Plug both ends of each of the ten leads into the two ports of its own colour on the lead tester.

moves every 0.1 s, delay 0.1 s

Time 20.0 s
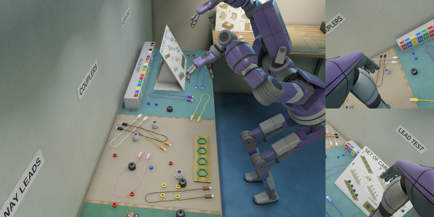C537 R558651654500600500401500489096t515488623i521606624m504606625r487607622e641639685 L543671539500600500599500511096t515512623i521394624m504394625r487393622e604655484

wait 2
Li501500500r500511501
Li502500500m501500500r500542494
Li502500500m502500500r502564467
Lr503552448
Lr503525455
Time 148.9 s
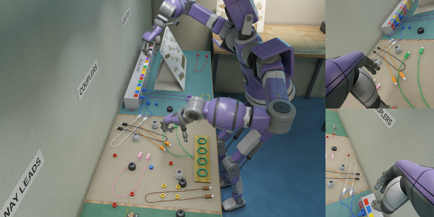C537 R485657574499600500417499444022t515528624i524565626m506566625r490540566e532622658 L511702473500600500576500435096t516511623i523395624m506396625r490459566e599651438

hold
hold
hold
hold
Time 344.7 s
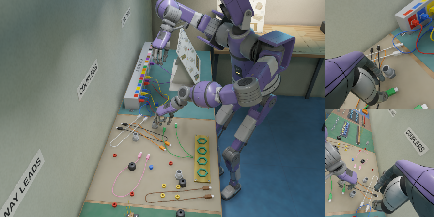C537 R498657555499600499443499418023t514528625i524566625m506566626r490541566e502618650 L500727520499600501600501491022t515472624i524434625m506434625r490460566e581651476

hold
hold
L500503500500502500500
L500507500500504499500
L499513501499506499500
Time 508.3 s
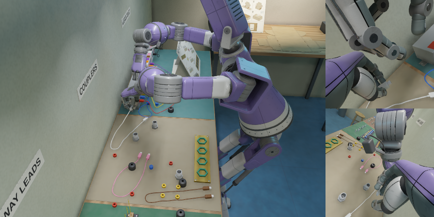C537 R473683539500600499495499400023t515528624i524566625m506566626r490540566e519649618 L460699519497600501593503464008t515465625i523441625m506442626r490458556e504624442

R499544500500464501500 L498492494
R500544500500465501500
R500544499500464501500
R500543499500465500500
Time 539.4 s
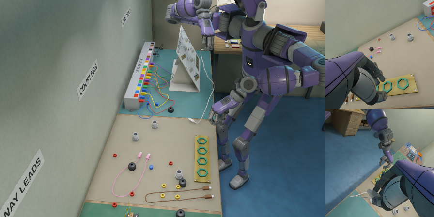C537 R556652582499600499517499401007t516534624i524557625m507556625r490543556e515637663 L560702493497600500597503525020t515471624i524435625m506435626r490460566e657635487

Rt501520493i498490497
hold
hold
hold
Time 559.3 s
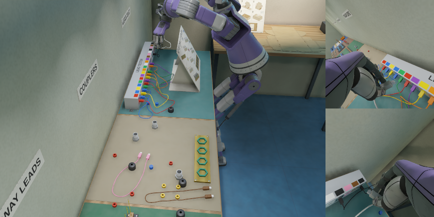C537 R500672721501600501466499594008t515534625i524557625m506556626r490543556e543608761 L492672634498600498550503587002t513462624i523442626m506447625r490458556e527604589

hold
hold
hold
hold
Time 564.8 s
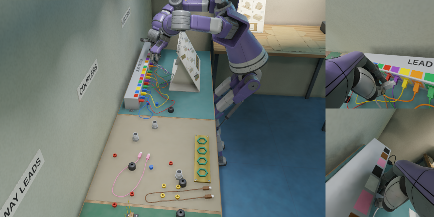C537 R483726710499600501511500599011t510533624i522558626m506559626r490543556e521645736 L488701634498600499572503570001t513460624i525442626m508447625r490457556e521620586

R509503499t501495500i500505500m500506500r500499502
R506502499t502496500i501505500r500499505
Rt503498500m500504499r500497507
Rt503500500i501502500r500498507
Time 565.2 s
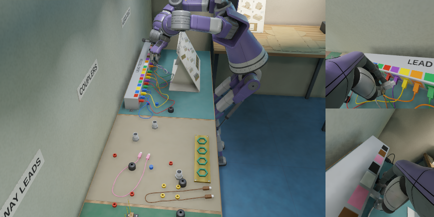C537 R486727709499600500511500599020t512528624i522563626m506564626r490542559e522645737 L488701634498600499572503570001t513460624i525442626m508447625r490457556e521620586

Rr500499505
Rt502501500i501500500r500500503
Rt505507501i498495500m498494501r500500502
Rt505509501i498495500m498491498
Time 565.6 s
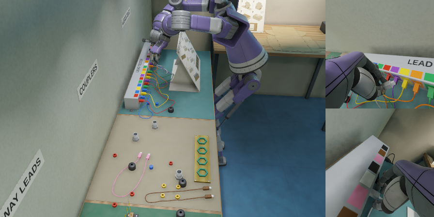C537 R486727709500600500511500599020t514529624i523564626m506565625r490540565e522645737 L488701634498600499572503570001t513460624i525442626m508447625r490457556e521620586

Ri498495500m499490497
Ri499495499m500489495
Rt501505498m501491496
Rt502506498i500495500
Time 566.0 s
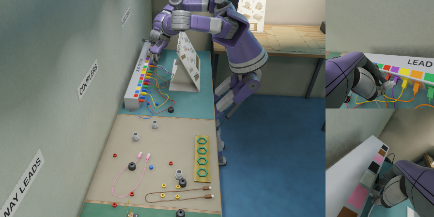C537 R486727709500600500511500599007t518534626i521559626m504553623r490540566e522645737 L488701634498600499572503570001t513460624i525442626m508447625r490457556e521620586

Rt502505498i501495500
Rt502508497i501495499
Rt501510496i500491497
Rt500514496i499491497
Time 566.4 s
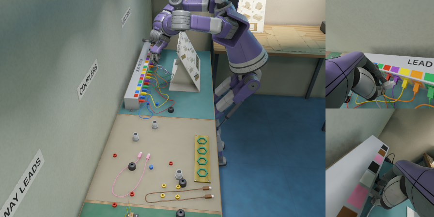C537 R486727709500600500511500599006t519534625i522558626m505551622r490540566e522645737 L488701634498600499572503570000t513460624i525442626m508447625r490457556e521620586

R500500500
hold
hold
R499500500t500504500i499498499
R497500501t500507499i498499499
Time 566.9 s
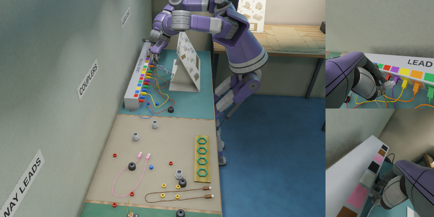C537 R486727709500600500511500599005t519534625i522557626m505551622r490540566e522645737 L488701634498600499572503570000t513460624i525442626m508447625r490457556e521620586

R495499501t500511498
R493499501500500499500t501514496i499498499
R490499501t503517494i500495498m500495497
R488499502t505516493i501492497m500491495
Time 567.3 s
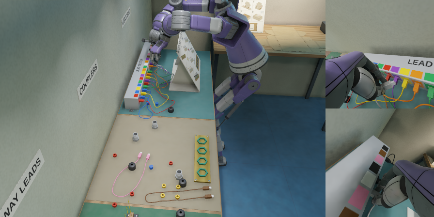C537 R486727709501600500511500599005t516535626i520559626m505552622r490540566e522646736 L488701634498600499572503570000t513460624i525442626m508447625r490457556e521620586

R486498502
R487499502t503503499i501496499m500495497
R486499502t505505499i500494499m501494496
R486499502t508508499m502492495
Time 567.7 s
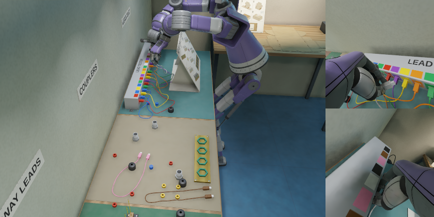C537 R484727710502600500511499599005t516534625i521558626m503551621r490540566e521646735 L488700634498600499572503570000t513460624i525442626m508447625r490457556e521620586

Rt508512498i500494499m501495497
R486499502t507514497i499492498 L497502500500500500500
Rt505517495i499491497
hold
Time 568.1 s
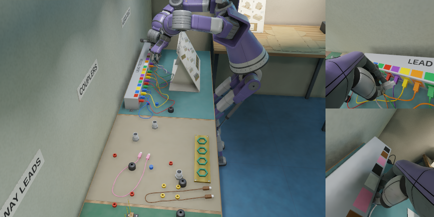C537 R484727709503600500511499599005t521535626i521558627m503551622r490540566e521646735 L488700634497600499572503570000t513460624i525442626m508447625r490457556e521620586

Rt495503499i500497499m501496498
R488499502t493497498i503502498m504510504 L497501501
R490499502t493493498i503507498m505517505
R494500502t495493497i503507497m506518504
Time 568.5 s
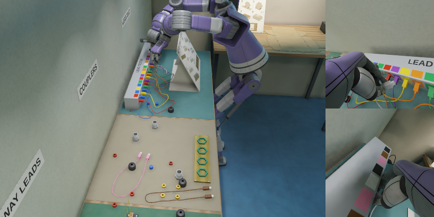C537 R484727709503600500511500599010t515533624i524562626m504555623r490540566e521646735 L488700634497600499571503570000t513460623i525442626m508447625r490457556e521620586

R498500503t499495499m505518504
R501495503t501499500i500502500m506517504e501492505
R504487503i499499501m505517504e502487507
R509480500i499498502m501504501e502483507
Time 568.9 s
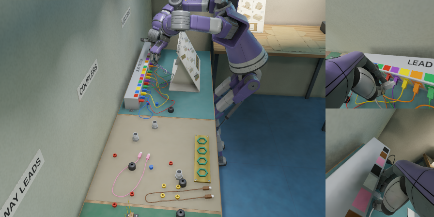C537 R485725709500600500511500599025t514529624i524566624m510572626r490540566e521643737 L487701634498600499572503570000t513460623i525442626m508447625r490457556e520620586

R510475499m498497500e503483509
R507478499t501500501m496491499
R504482499m497492499
R502491500m498495499
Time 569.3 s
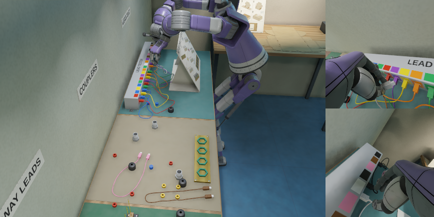C537 R488716709500600500511500599022t515529624i524564626m507567626r490540566e523638739 L488701634498600499572503570000t513460623i525442626m508447625r490457556e521620586

R501496500
hold
hold
Lt503487496i497509497m498506497r500500499
hold
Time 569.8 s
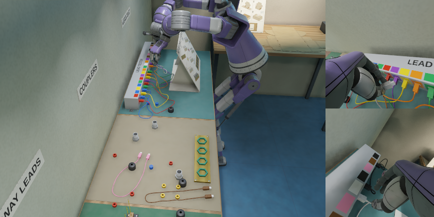C537 R488715709500600500511500599021t515529625i524564626m506565625r490540566e523637740 L488701634498600499572503570000t513460623i525442626m508447625r490457556e521620586

hold
R500500499
hold
hold
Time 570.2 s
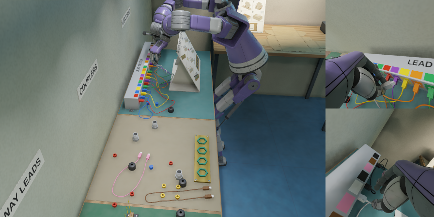C537 R488715709501600500511500599021t515529625i524564626m506565625r490540566e523637739 L488701634498600499572503570001t513461624i524442626m506447625r490457555e521620586

hold
R500495500500495502500 L500490500500501500500
R501488500499489505500 L500478501500503500500t503489496i498509497m499505497
R502479503497482510500 L502461505500506500500m499505498
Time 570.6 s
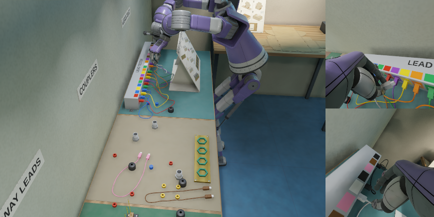C537 R488713709497600500504500600021t515529625i524564626m506565625r490540566e523635741 L487697634497600499573503569001t513461624i524442626m506447625r490457555e522618585

R503475506495477513500 L505452512500508500500t503490497i498508497m500504498e513474498
R504472507492473515500 L508452528500509500500t503490497e507471512
R504472507490473515500 L511463542500509500500t503491497e498476527
R503471508489472514500 L513477553500509500500i499507498e491482539
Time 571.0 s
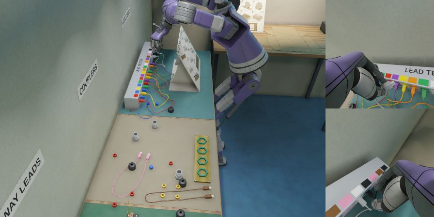C537 R489702711480597486468507594021t515529625i524564626m506565625r490540566e532626757 L491679644497600499580503559002t513462624i524443626m507447625r490457555e525608589

R502472509488472513500 L514486558500508500500e488487547
R502472509486472512500 L515492559500508499500e489491550
R502471508484472511500 L516493560500508500500e492492553
R502473508484472508500 L516494558500508500500t503489497e495495551
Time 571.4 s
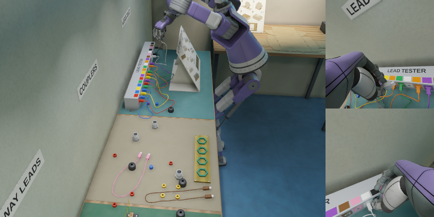C537 R489690713475587458432514572021t515529625i524564626m506565625r490540566e553626779 L497674668497600499587503550002t513462624i525443626m507447625r490457555e520603610

R500473509483472507500 L515494555500507500500t503488496i498508497m499505497e497498548
R499473509482472505500 L511495543501506500500m499505498e501497537
R498473509482472503500 L508497530501504500500e502498525
R497473507482474502500e522512510 L504498514e501500511
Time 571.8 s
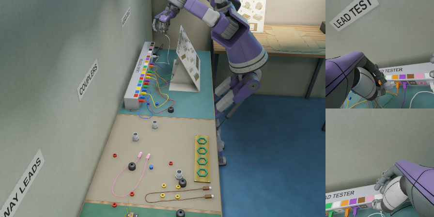C537 R491678715491573432409521535020t515529625i524564626m506565625r490540566e573630790 L502672686497600499591503542001t513462624i525443626m506448625r490457555e521602626

R496474507482475501500e509517506
R496475507483475499500e497516501
R496474507483474498500e485512496 Le499501499
R498478503485477497500
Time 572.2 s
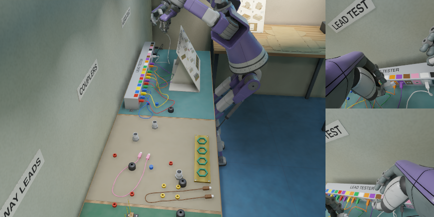C537 R490667717518554418404526496020t515529625i524564626m506565625r490540566e573636791 L502672688497600500591503542001t513462624i525443626m506448625r490457555e520602627

R499483502489483498500
R500492500494491498500
R500496500497496499500 L500500500
hold
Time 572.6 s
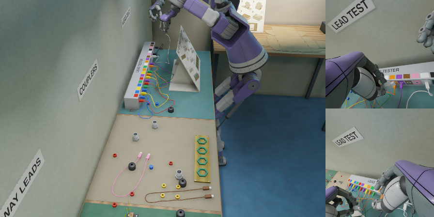C537 R490662718533545417406527477020t515529625i524564626m506565625r490540566e568638789 L502672688497600500591503542001t513462624i525443626m506448625r490457555e520602627

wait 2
Rt500498500i500503500m500498499
Rt500488502i499515502m499488490
Rt500473501i496529501m499481474
Rt500465499i496535499m500480461
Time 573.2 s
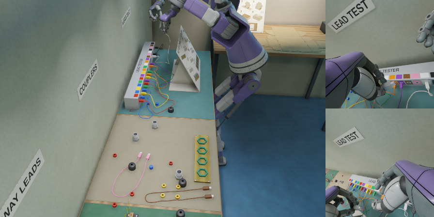C537 R490662718533545417406527477027t515523626i523573627m506557620r490540566e568638789 L502672688497600500591503542001t513462624i525443626m506448625r490457555e520602627

Rt500470497i493527496m501492464
Rm501498475
Ri496505498
Rm500500495
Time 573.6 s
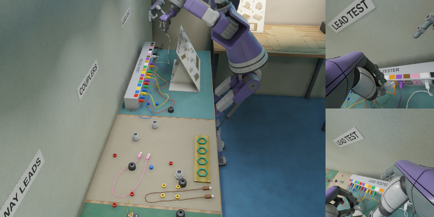C537 R490662718533545417406527477070t515489623i516606624m506544577r490540566e568638789 L502672688497600500591503542001t513462624i525443626m506448625r490457555e520602627

Rt500504501i499499500
R500500499t500510501i500495501
R501501498500500501500t500515501i500490501
R502502496t500513500i500489500
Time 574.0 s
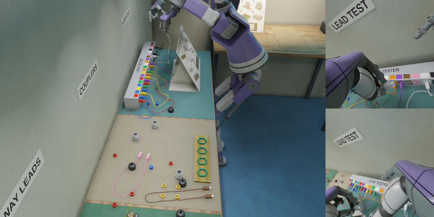C537 R490662718533545417406527477061t515495624i515599626m506544574r490540566e568638789 L502672688497600500591503542001t513462624i525443626m506448625r490457555e520602627

R503503494500500501500t500511500
R503503493501500502500t500512500i500492499
R504503492t500514500i500489500
R504503493500500502500t500513500i500488500
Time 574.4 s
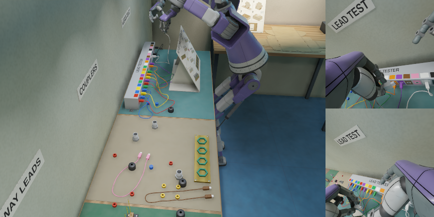C537 R492663715532546417406525477040t515510624i515587625m506544574r490540566e568638789 L502672688497600500591503542001t513462624i525443626m506448625r490457555e520602627

R504503493t500510500i500488500
R504503493501500502500t500508500i500488500
R503503492t500508500i500488500
R503504492501500502500t500499500i500498500
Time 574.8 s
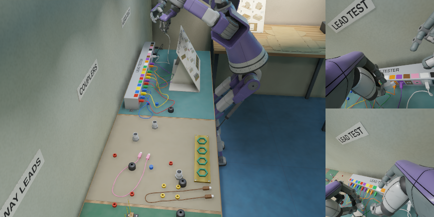C537 R493664712531547418405523477020t515523624i515572626m506544574r490540566e569638790 L502672688497600500591503542001t513462624i525443626m506448625r490457555e520602627

R504504492t501506498i501493498m500500499r500500499
R504504492500500502500t500502500i500496500m500500501r500500501
R504503493t500503500m500500501r500500501
R504503492500500502500t499501501m500500501r500500501
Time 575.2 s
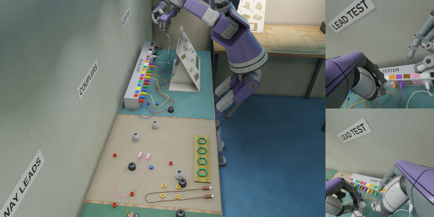C537 R494666709530549418405520477012t516528624i516565625m506543574r490540566e570639790 L502672688497600500591503542001t513462624i525443626m506448625r490457555e520602627

R503503493t500505499i500495499m500500499r500500499
R504504492501500502500t500499500i499500500r500500499
R504504493t500501500
R503502494
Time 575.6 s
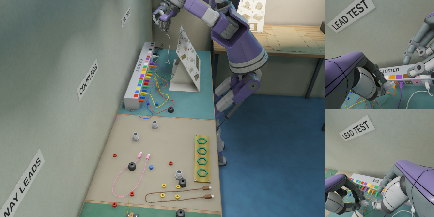C537 R496668706529550418404518478009t515529624i515563625m506543574r490540566e570639790 L502672688497600500591503542001t513462624i525443626m506448625r490457555e520602627

R501502496500500501500i500501500m500500501
R501501497
hold
hold
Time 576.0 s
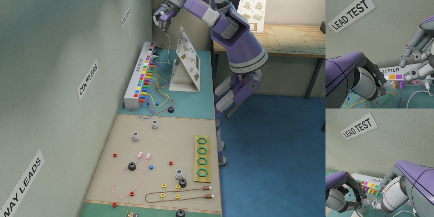C537 R497668704528550418404517478009t515530624i515564625m506543575r490540566e570639790 L502672688497600500591503542001t513462624i525443626m506448625r490457555e520602627

R500501499
R501502497
R503504494
R504505492499501500500
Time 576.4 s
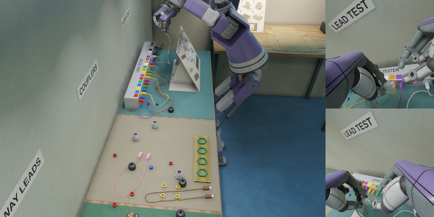C537 R497669703528550418404517478009t515530624i515564625m506543575r490540566e570639790 L502672688497600500591503542001t513462624i525443626m506448625r490457555e520602627

R504506490
R504506490499500500500
R504507489499500500500e497498499
R504507489
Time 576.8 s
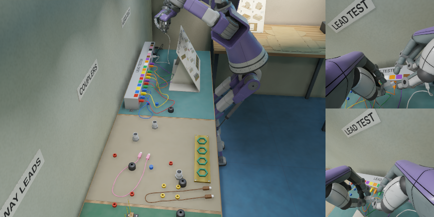C537 R499672699528549417404517478009t515530624i515564625m506543575r490540566e569640789 L502672688497600500591503542001t513462624i525443626m506448625r490457555e520602627

R504506490
R504506491499500500500
R503505493
R502503495
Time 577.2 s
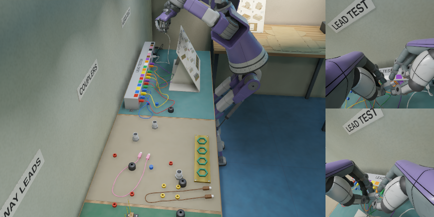C537 R500674695527548417404517478009t515530624i515564625m506543575r490540566e567640789 L502672688497600500591503542001t513462624i525443626m506448625r490457555e520603627

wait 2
R500500500
hold
Rt500502500i500497500
Rt500504500i500495500
Rt500504500
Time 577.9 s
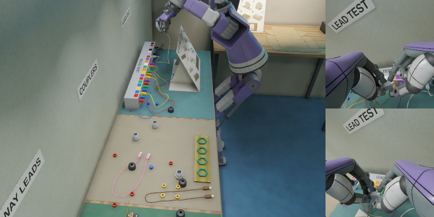C537 R500674694527548417404517478007t515531624i515562626m506543575r490540566e567640789 L502672688497600500591503542001t513462624i525443626m506448625r490457555e520603627

Rt500504500i501495500
Rt500504500i501495500
Rt500504500i501495500
Rt500501500i500498500
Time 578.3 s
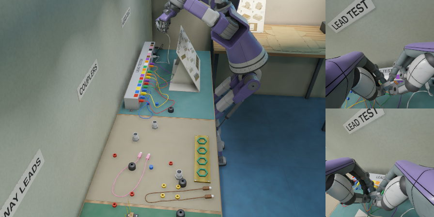C537 R500674694527548417404517478001t515534625i516558626m506543575r490540566e567640789 L502672688497600500591503542001t513462624i525443626m506448625r490457555e520603627

Rt500508497i501492497m500500498r500500499
Rt501515494i502485493m500500497r500500497
Rt502520492i504481491m500500497
Rm500500497r500500497
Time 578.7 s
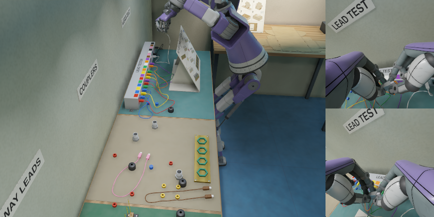C537 R500674694527548417404517478000t515536624i517556625m506544572r490540563e567640789 L502672688497600500591503542001t513462624i525443626m506448625r490457555e520603627

Rm500500497r500500497
Ri498481492m500500497
R500498499499500501500m500500497r500500497
hold
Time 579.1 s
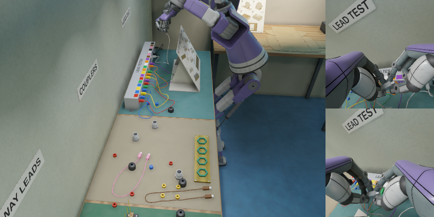C537 R500675695527548417404517479000t517536624i524555625m506544569r490540560e567640789 L502671688497600500591503542002t513464625i524445625m506449624r490457555e520602627

Rt502519493m500500497r500501497
hold
Ri495481491m500500497r500501498
Lm500502499r500500501
Rt503519493m500501498r500501499 Lt502493498i499500500m500496500r500501504
